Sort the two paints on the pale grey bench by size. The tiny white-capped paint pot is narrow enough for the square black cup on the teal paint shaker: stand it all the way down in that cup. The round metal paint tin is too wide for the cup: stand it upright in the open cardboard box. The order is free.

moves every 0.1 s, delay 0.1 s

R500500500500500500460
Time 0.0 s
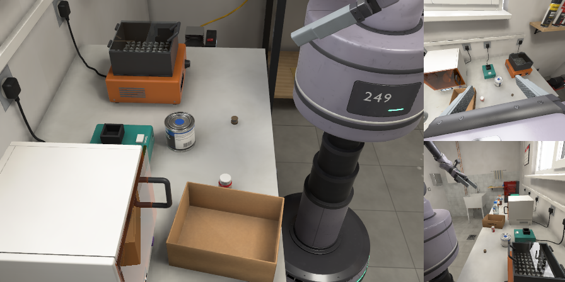C544 R539579413425561525515479597110e599484454

R497505499500500500460
R493512498500501499460
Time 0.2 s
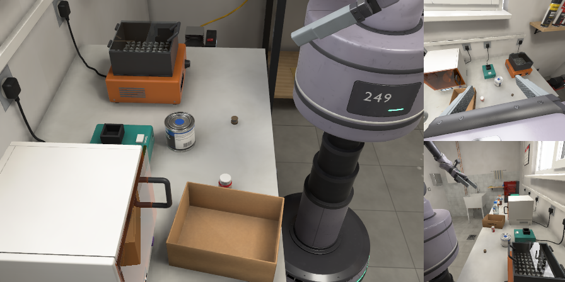C544 R538580413425561525515479597110e598484453

R487523496499500497500
R482535493498498493460
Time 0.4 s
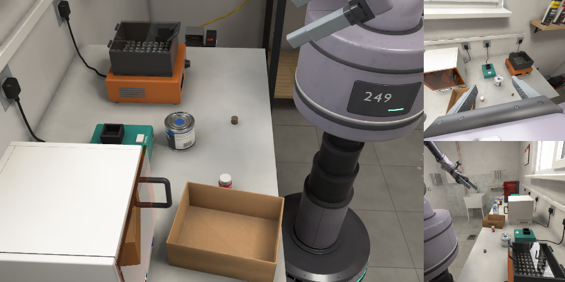C544 R536583412426562526516478596080e598485452

R480542492497496491478
R479545491495494490500
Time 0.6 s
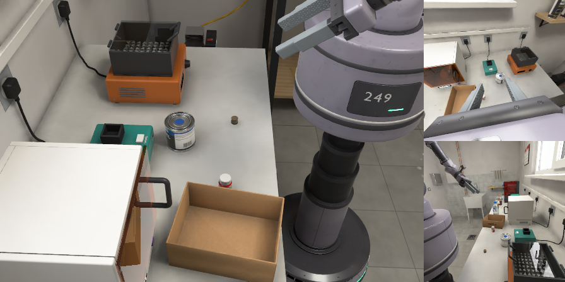C544 R531594410430568523512479597048e593487444

R480548491495494489500
R482549492495494488500
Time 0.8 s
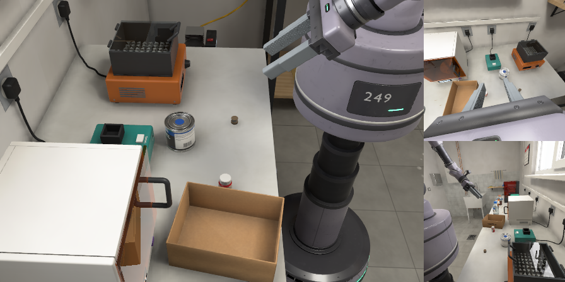C544 R527602408434572519508481598048e591488441

R483549492494493488500
R484549492494493489500
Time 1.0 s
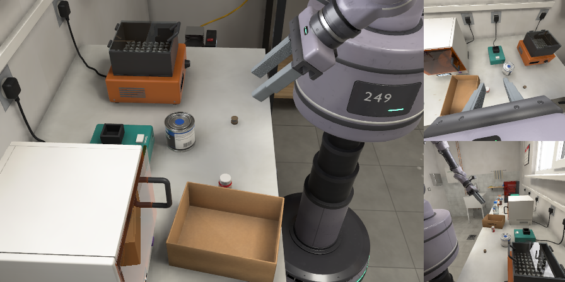C544 R522616406441580513501484599048e581493434

R486549492494493489500
R488550493494492489500
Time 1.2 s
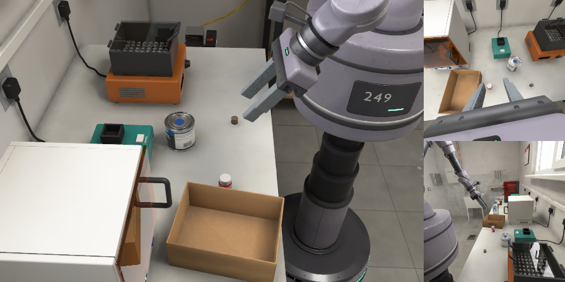C544 R518627405448585508495488599048e574498429

R490551494494492489500
R492551494494492489500
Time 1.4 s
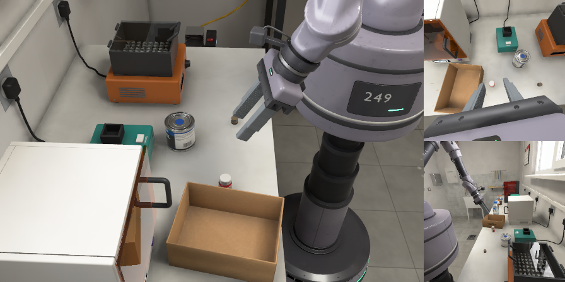C544 R516636404453588503490491599048e570501427

R495549495495493490500
R498546497496494493500
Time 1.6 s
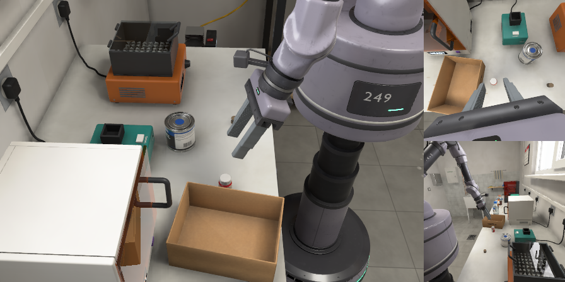C544 R515650402462592497483496599048e558512423

R499536498497496496500
R499524498
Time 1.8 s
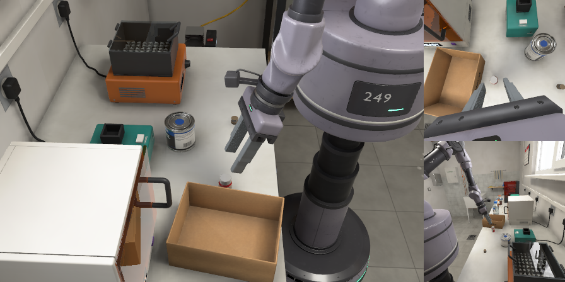C544 R514659402465594494480499598048e552518421

R500513499
R500504499
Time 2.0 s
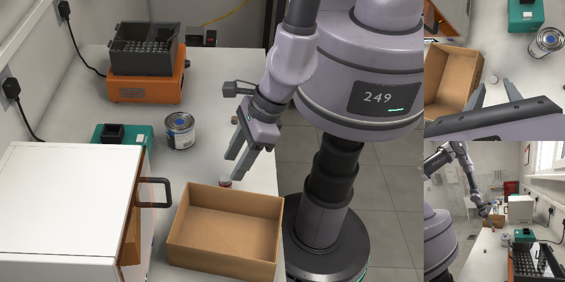C544 R514662402465594494480499598048e551521419

hold
hold
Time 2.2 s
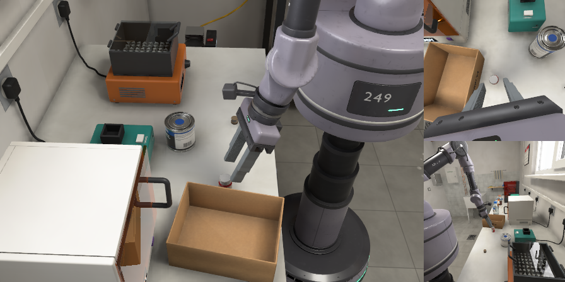C544 R514662402465594493480499598048e551521419

R499501499
R496507498
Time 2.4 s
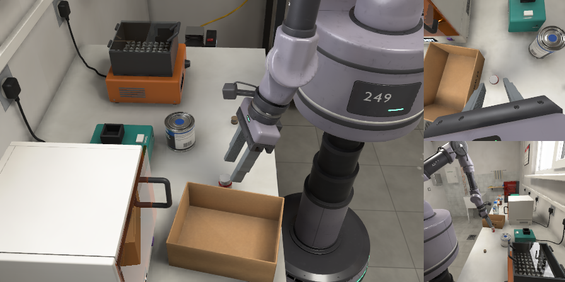C544 R514663402465594493480500598048e551521419

R493513498
R493516499500501499500
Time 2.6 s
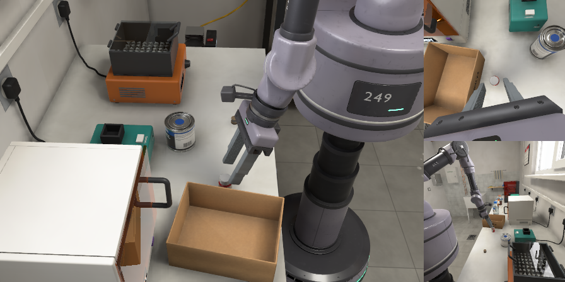C544 R513665402465594493480499598048e550522419

R494516499
R494514498
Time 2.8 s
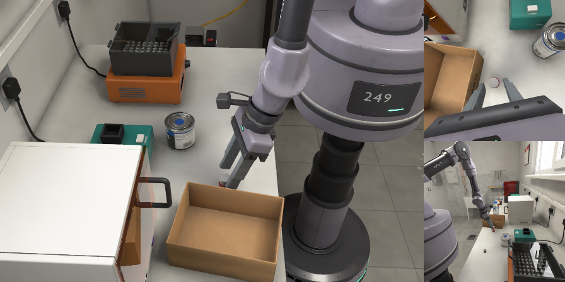C544 R512668401466594494481500598048e548526418

R495512499500501501500
R497507499
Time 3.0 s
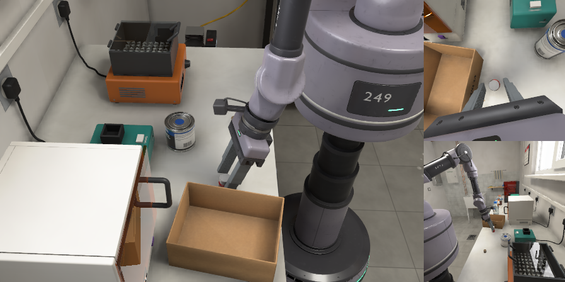C544 R510671401466594494481500598048e546529417

hold
hold
